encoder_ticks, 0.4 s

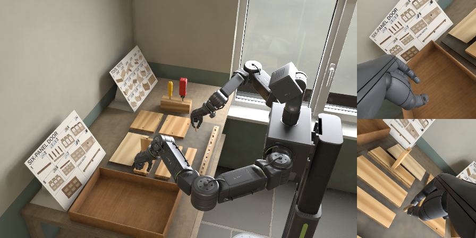R joints 103 58 -105 129 -123 73 -102, 477 -182 1029, 0 0 -100, 100 0 0, 0, tips 13 32 105, 14 48 106, 6 37 57, -9 35 50, -18 34 45. L joints 90 46 -88 95 61 -69 53, 617 202 1041, 0 1 -100, -100 0 0, 14, tips 13 -21 104, 13 -58 106, 5 -36 63, -9 -34 56, -18 -33 50. Torso joints 745. Base. Camera 164 1259 2134, 22 -78 -58, -96 -28 2
3222,2711,858,3521,647,2874,885,0,13,32,105,14,48,106,6,37,57,-9,35,50,-18,34,45,3073,2575,1052,3126,2745,1264,2653,14,13,-21,104,13,-58,106,5,-36,63,-9,-34,56,-18,-33,50,745,0,0,2048

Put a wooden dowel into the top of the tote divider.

3187,2524,884,3243,690,2819,813,0,15,39,103,15,41,103,6,37,56,-8,35,50,-18,34,45,3073,2576,1052,3127,2745,1264,2653,13,13,-21,104,13,-58,106,5,-36,63,-9,-34,55,-18,-33,50,745,0,0,2048
